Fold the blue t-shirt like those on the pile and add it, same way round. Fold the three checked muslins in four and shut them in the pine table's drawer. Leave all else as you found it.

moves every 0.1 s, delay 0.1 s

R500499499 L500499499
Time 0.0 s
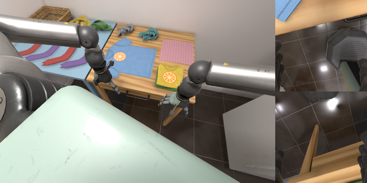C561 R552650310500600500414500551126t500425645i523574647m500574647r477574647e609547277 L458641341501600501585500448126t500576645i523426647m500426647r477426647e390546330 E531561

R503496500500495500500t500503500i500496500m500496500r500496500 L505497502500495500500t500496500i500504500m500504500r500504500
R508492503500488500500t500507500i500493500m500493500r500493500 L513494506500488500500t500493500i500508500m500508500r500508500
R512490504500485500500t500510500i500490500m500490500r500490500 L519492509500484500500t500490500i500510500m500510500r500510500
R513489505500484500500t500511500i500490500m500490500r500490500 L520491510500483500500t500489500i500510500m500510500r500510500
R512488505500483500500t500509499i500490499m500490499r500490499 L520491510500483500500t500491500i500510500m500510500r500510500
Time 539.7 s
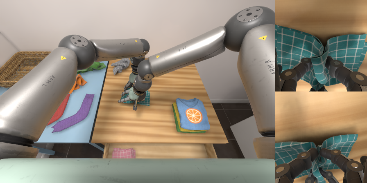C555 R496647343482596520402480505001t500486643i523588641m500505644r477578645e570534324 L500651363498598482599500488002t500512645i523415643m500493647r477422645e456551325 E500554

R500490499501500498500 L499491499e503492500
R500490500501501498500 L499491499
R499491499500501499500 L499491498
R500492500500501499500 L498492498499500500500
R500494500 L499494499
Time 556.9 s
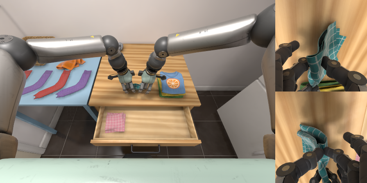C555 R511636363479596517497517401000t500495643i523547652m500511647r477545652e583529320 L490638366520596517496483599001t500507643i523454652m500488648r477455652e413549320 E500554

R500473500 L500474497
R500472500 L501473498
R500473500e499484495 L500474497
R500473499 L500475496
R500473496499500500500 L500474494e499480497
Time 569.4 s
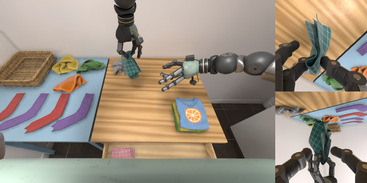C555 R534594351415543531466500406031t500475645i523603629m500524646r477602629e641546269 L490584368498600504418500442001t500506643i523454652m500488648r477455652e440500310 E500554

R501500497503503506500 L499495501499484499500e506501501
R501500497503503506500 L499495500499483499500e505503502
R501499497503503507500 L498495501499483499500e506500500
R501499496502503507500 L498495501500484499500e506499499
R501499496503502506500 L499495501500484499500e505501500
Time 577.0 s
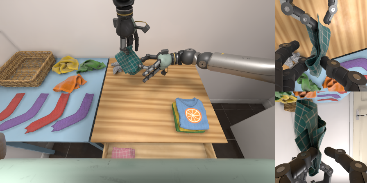C555 R506594364401514496504500400010t500485645i523599632m500513647r477603629e619555302 L490580370500600500457500410001t500506643i523454652m500488648r477455652e443499310 E500554

Rt500505500m500495500
Rt500505500m500495500
Rt500505500m500494500
Rt500506499m500493499
Rt500503499m500496499
Rt500507497i500503497m500490496r500499501
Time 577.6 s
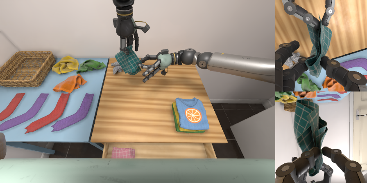C555 R506594364401514496504500400001t500490647i523599632m500508648r477603629e619555302 L490580370500600500457500410001t500506643i523454652m500488648r477455652e443499310 E500554

Rt500511495i500500499m500485493r500495504
Rt500513494i500496503m500482491r500494505
Ri500495504r500494505
Ri500496503r500494505
Ri500497502r500494505
Rr500493505
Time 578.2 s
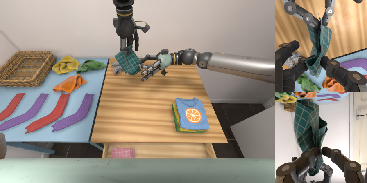C555 R506594364401514496504500400000t500490646i523591639m500508648r477595635e619555302 L490580370500600500457500410001t500506643i523454652m500488648r477455652e443499310 E500554

Ri500499500r500493504
Rr500493504
Rr500493504
Rr500493504
Rr500493504
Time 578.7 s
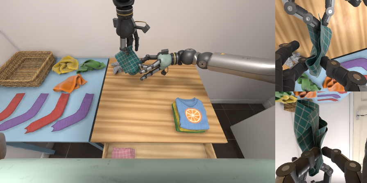C555 R506594364401514496504500400000t500490646i523584643m500508648r477585642e619555302 L490580370500600500457500410001t500506643i523454652m500488648r477455652e443499310 E500554

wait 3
Rr500499500
hold
Rr500499500
hold
R499498498 L498498498t500507502i500452483m500502498r500451483
R499495498 L499494498t500512502m500499497
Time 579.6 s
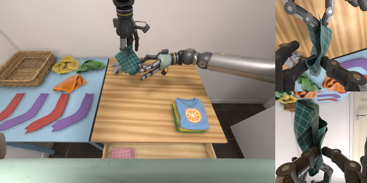C555 R506594364401514496504500400000t500490646i523584643m500508648r477578645e619555302 L490580370500600500457500410001t500506643i523454652m500488648r477455652e443499310 E500554

R499491499 L499491498t500517502m500494497r500460484e507494496
R499489499 L499490499t500515501i500484490m500490499r500483490e508492494
R499489498 L498490498t500512500i500489492m500488501r500490493e508494495
R499490499501499500500 L498490499t500510500m500488501r500491493
R499490500 L498490499t500509500i500494496m500490501
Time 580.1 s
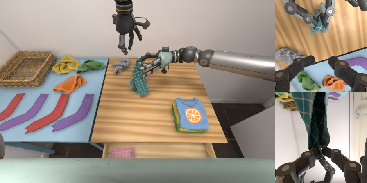C555 R506590364401514496504500400000t500490646i523584643m500508648r477578645e620553302 L490576370500600500457500410026t500523645i523405634m500480646r477404635e445496307 E500554

R498490499 L499490498t500506500i500496497
R498489498 L499490498
R499489499 L499490499r500499499
R499489499 L499490499
R499490499 L499490498
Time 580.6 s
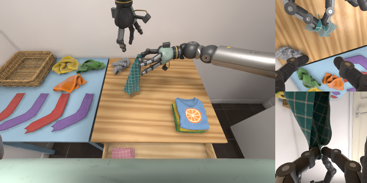C555 R506585364401514495505500400000t500490646i523584643m500508648r477578645e620551301 L490571370500600500457500410043t500531645i523397629m500471647r477398630e447493305 E500554

R499491499 L498492498
L498495498
L499498499
hold
R499499499
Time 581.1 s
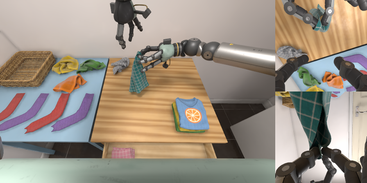C555 R506581364401514495505500400000t500490646i523584643m500508648r477578645e621550301 L490567370500600500457500409044t500532645i523397629m500471647r477398629e448492304 E500554

hold
R499498498500500498500 L497499498501502500500
R500496497500500495500 L493499498501509500500
R502494496500500492500 L489498498500514500500
R503494496501500491500e499478499 L488498498500516500500
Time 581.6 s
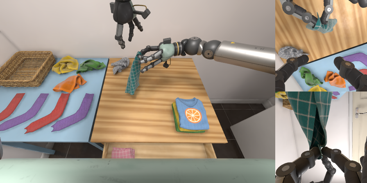C555 R506581364402517495505500400000t500490646i523584643m500508648r477578645e621547300 L489567370500600501452501412044t500532645i523397629m500471647r477398629e447492303 E500554

R503493497501500491500 L488498499500517500500
R502493497500500491500 L488498499500517500500
R502494497500500491500 L489498499500516500500
R502495496500500491500 L489498499500516500500
R502494496501500491500 L489499499500516500500
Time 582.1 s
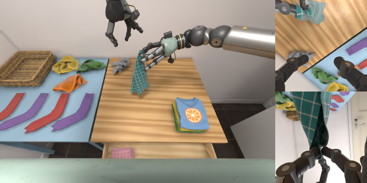C555 R508578363406533495505500400000t500490646i523584643m500508648r477578645e621536299 L484566370500600500427500432044t500532645i523397629m500471647r477398629e445489301 E500554

R501495496501500492500 L490501498501516500500
R501495497500501493500 L491503497502516500500
R501496497500501493500 L491504497502516501500e490500502
R501495497500500493500 L492505496502516501500e489503504
R501495497500500493500 L492505496502516500500e488503503
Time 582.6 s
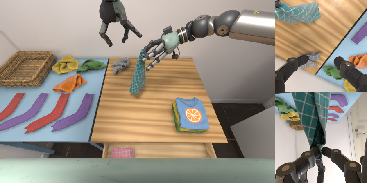C555 R510576361411546497504500400000t500490646i523584643m500508648r477578645e620528298 L479567370499600503410500457044t500532645i523397629m500471647r477398629e440487300 E500554

R501496497500500493500 L491505497502516500500e489503501
R501495497501500493500 L492504497502517501500e489503502
R501495497501500493500 L492504496502516501500e489504503
R501496497500500494500 L492504496502516500500e489503501
R501496497500500494500 L492505497502516500500e487505502
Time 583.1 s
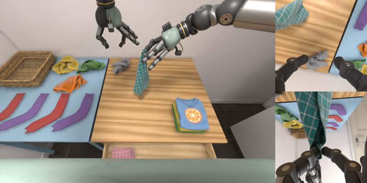C555 R511575360417556497504500400000t500490646i523584643m500508648r477578645e618521297 L475570369499600506401500485044t500532645i523397629m500471647r477398629e432488300 E500554

R501495497501500493500 L492506497503516500500e485506503
R501496497500500493500 L493507496504516499500
R501495497500500494500 L494509495504516498500
R501495497500500494500 L494510495505515498500
R501496497500500494500 L495511495506515498500
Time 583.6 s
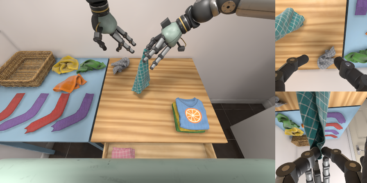C555 R513573360425567497503500400000t500490646i523584643m500508648r477578645e615514297 L472575367503599512402501519044t500532645i523397629m500471647r477398629e422490299 E500554

R501496497501501494500 L496511496505515497500e476511500
R501496497501501494500 L495511496505515497500e475514502
R501496497500500494500 L495511495505515497500e476512499
R501496497500500494500 L495511495505515497500
R501496497500500494500 L495509496505513498500
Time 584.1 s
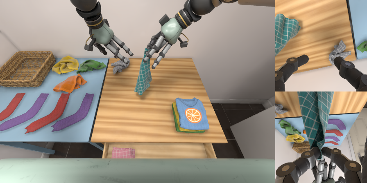C555 R514571359433574498503500400000t500490646i523584643m500508648r477578645e611508296 L470581366512597519410502544044t500532645i523397629m500471647r477398629e408495298 E500554

L498504497503507499500
hold
L501499499
hold
hold
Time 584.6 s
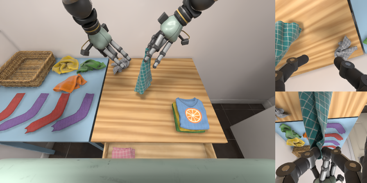C555 R514571358438578498503500400000t500490646i523584643m500508648r477578645e609506296 L469584365517596523418501557044t500532645i523397629m500471647r477398629e404497296 E500554

hold
R500498497500500498500 L497504497502507499500
R502496497501500495500 L496510496505513498500e482514499
R501495497501500494500 L496513496506515496500e475522500
R500496497500500493500 L496513495505515494500
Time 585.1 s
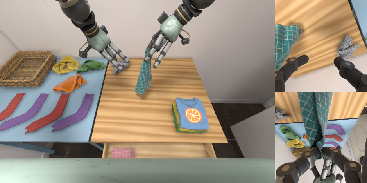C555 R515570358440580499503500400000t500490646i523584643m500508648r477578645e607504295 L468586365520595524424500565044t500532645i523397629m500471647r477398629e399499296 E500554

R501496497500500493500 L497514495505514493500
R502496497500501493500 L500515496505513492500
R502495497500501493500 L501515496505513491500e475528496
R502495497500500493500 L500515495505513491500e476533497
R502495497500500493500 L499515496505513491500
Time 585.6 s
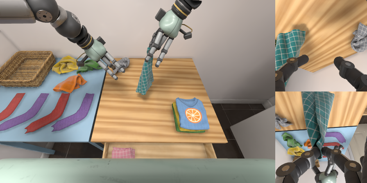C555 R516568357451587499502500400000t500490646i523584643m500508648r477578645e601497295 L468594363540588525444502583044t500532645i523397629m500471647r477398629e386512293 E500554

R502496496500500493500 L500515496505513491500
R502496496501500493500 L501515496505513491500
R503496497501500493500 L501515496505513491500
R503496497500500492500 L502516495505512490500
R502495497500500491500 L504517495504511489500e490530499
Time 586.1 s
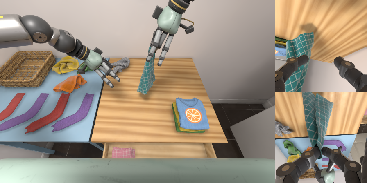C555 R517566356463593500501500400000t500490646i523584643m500508648r477578645e594491294 L468603361559578520466501594044t500532645i523397629m500471647r477398629e377525290 E500554

R503495496500500491500 L505519495504509487500
R503494496500501490500 L506520495503507485500
R503494495500501489500 L508520494503506485500
R504495495500500489500e476493501 L508520494503506485500
R504495495500500490500 L508520494503506485500
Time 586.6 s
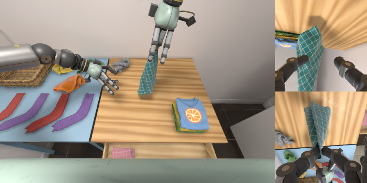C555 R519564354481598500500500400000t500490646i523584643m500508648r477578645e582484291 L471613359579559514483500598044t500532645i523397629m500471647r477398629e372541289 E500554

R503495497500500491500 L508518495503506486500
R503497498500500494500 L505511496502504491500
hold
hold
hold
